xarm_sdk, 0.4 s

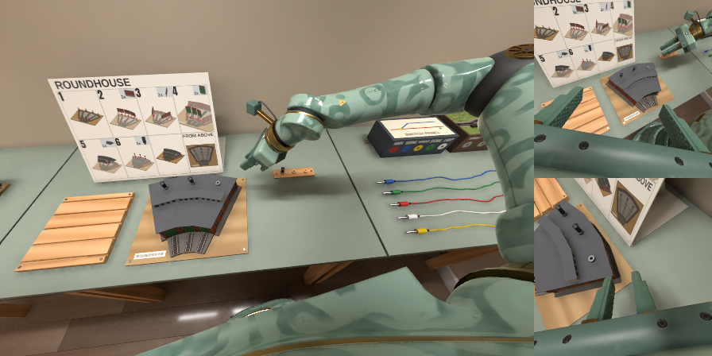R 482 -52 119, 35 53 -77, 84 -54 0, 26. L 337 348 324, 54 -54 -64, -71 -70 -1, 110. Base. Camera 142 -19 477, 59 -16 -79, -25 -97 0
right.set_servo_cartesian([482.2, -52.4, 118.8, 179.8, -39.4, 57.3])
right.set_gripper_position(198)
left.set_servo_cartesian([337.2, 348.0, 324.3, -179.3, -50.3, -46.0])
left.set_gripper_position(850)
base.move(0.0, 0.0, 0.0)

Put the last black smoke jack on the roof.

right.set_servo_cartesian([481.8, -149.0, 102.3, 180.0, -38.5, 52.9])
left.set_servo_cartesian([336.9, 347.6, 323.6, -179.3, -50.2, -46.0])
